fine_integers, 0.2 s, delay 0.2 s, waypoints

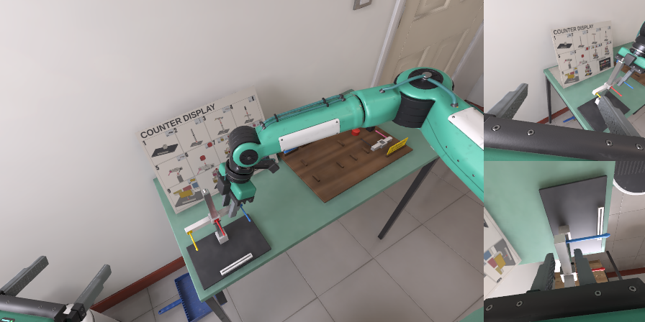R 569 99 929, -2 35 -94, -100 -7 -1, 30. L 479 410 1100, 79 -46 -40, -53 -84 -9, 110. Base. Camera 196 164 1515, 64 -21 -74, -42 -90 -11
56929,9925,92942,-20986,19607,3690,3028,47941,40997,110003,23358,-7566,15657,11000,0,0,0

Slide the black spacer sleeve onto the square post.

57095,8244,95630,-20940,19750,3648,3016,47942,40987,110023,23366,-7578,15657,11000,-75,1,0
